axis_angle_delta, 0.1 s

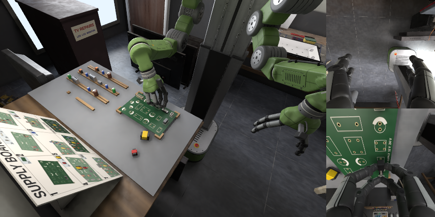R 451 -77 57, 0 42 -91, -100 0 0, 9, tips 18 -11 145, 18 13 146, -18 4 146, -18 -5 146. L 370 379 117, 0 0 -100, 0 -100 0, 126, tips 18 74 147, 18 -74 147, -18 -74 147, -18 74 147. Base. Camera 844 175 579, -56 -33 -76, -57 82 5

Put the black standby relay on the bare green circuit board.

right position: 0.0 0.0 -0.4; rotation: -0.03 0.14 -0.99 0.4; gripper: 0.0; thumb: 0.1 2.0 -1.1; index: 0.0 -2.9 -1.6; middle: 0.0 -3.1 -2.1; ring: 0.0 3.1 -2.1
left position: 0.0 0.0 0.0
base: 0.0 0.0 0.0
